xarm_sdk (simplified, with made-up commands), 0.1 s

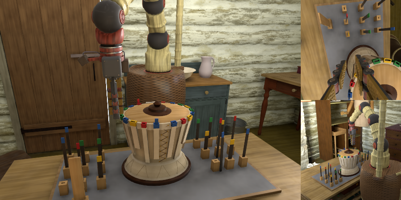R 549 -453 312, -8 5 -100, -94 34 9, 22. Base. Camera 1140 -643 551, -84 44 -32, 47 88 0
arm.set_servo_cartesian([549.1, -452.6, 312.0, 174.9, 1.1, -110.0])
arm.set_gripper_position(143)
base.move(0.0, 0.0, 0.0)

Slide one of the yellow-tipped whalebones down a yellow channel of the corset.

arm.set_servo_cartesian([532.3, -485.5, 269.1, 177.5, 0.7, -107.5])
base.move(-0.1, -0.1, 0.0)
